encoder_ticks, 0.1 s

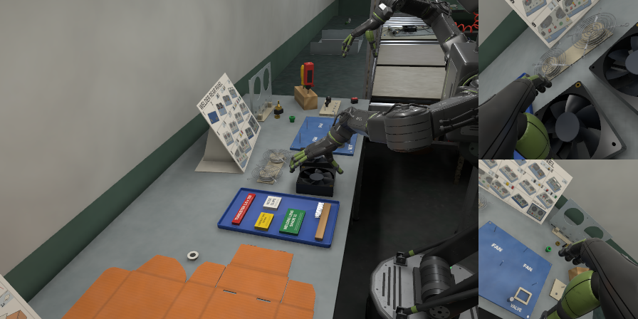R joints 148 67 -113 123 95 -83 53, 397 -265 334, 0 -1 -100, 100 2 0, 96, tips 15 -12 123, 21 106 124, 4 106 125, -13 107 122, -28 104 102. L joints 95 55 -112 120 45 -64 82, 475 216 55, -1 1 -100, -100 -4 1, 96, tips 15 31 112, 21 -124 112, 4 -124 113, -13 -125 110, -29 -121 89. Torso joints 423. Base. Camera 301 1297 690, 34 -82 -47, -93 -35 -7
3729,2811,766,3449,3129,1108,2652,96,15,-12,123,21,106,124,4,106,125,-13,107,122,-28,104,102,3126,2679,772,3416,2555,1321,2984,96,15,31,112,21,-124,112,4,-124,113,-13,-125,110,-29,-121,89,423,0,0,2048

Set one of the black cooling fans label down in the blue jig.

3729,2811,766,3449,3129,1108,2652,96,15,-12,123,21,106,124,4,106,125,-13,107,122,-28,104,102,3093,2670,768,3401,2518,1335,3003,96,15,31,112,21,-124,112,4,-124,113,-13,-124,110,-29,-121,89,423,0,0,2048
